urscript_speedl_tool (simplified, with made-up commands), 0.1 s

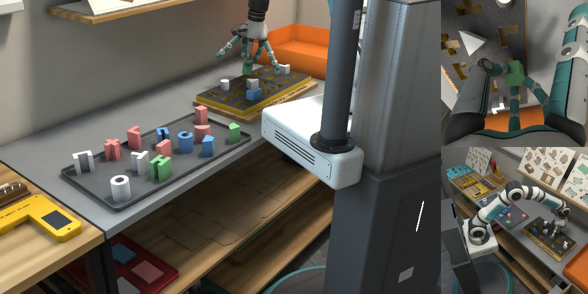R 93 524 1591, -15 99 3, 19 0 98, 32, tips 0 -24 146, 109 -35 133, 14 20 147, -14 19 147, -106 -34 135. Base. Camera 1410, -1 48 88, 100 2 0

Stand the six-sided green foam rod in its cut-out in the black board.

speedl(in_tool([-0.011, -0.002, 0.043, 0.03, 0.13, 0.01]), a=5)
rq_move(209)
set_thumb([0.000, 0.000, 0.000])
set_index([0.000, 0.000, 0.000])
set_middle([0.000, 0.000, 0.000])
set_ring([0.000, 0.000, 0.000])
set_little([0.000, 0.000, 0.000])
set_base([0.000, 0.000, 0.00])
